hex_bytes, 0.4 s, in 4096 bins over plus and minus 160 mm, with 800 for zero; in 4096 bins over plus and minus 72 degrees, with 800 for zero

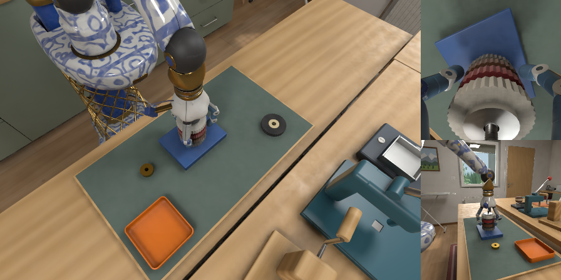R -37 531 328, 0 100 0, 15 0 99, 79, tips 0 -46 147, 42 24 147, -42 24 147. Base. Camera 1411, 2 88 48, 100 -2 0

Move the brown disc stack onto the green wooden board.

8008008008008008008838008578017A07BA7FA86C7B97FA800800800
